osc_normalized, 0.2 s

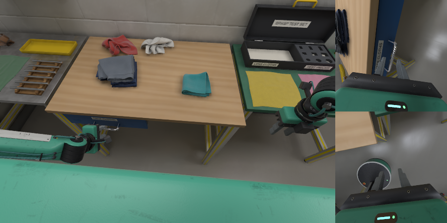R 400 -370 932, 1 0 -100, 0 -100 0, 40. L 416 336 768, 68 0 -74, -74 -4 -68, 31. Base. Head 5 57. Camera 122 6 1439, 54 5 -84, 9 -100 0

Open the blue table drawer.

[0.000, 0.000, 0.000, 0.000, 0.000, 0.000, 0.27, 0.029, 0.062, -0.106, 0.033, -0.044, -0.034, 0.43, 0.000, 0.000, 0.000, 0.000, 0.000]
